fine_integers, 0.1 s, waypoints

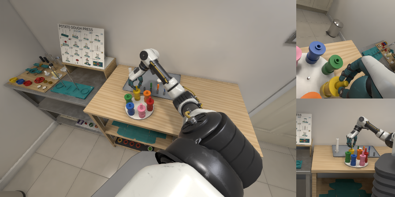R 481 -373 130, 0 0 -100, 46 89 0, 11, tips 15 33 124, 25 58 126, 6 59 125, -10 43 56, -22 42 51. Base. Head -44 50. Camera 52 -59 648, 45 -45 -77, -70 -72 1
48130,-37307,12987,7492,30498,-73,1058,1522,3259,12402,2450,5764,12555,589,5869,12533,-991,4338,5558,-2187,4156,5105,0,0,0,-7709,8680

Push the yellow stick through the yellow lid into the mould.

48145,-37450,15134,7303,30532,-79,2891,1522,2457,12404,2498,6877,12557,589,6872,12533,-991,4188,5958,-2187,4056,5355,-2,-36,-2,-7613,8614
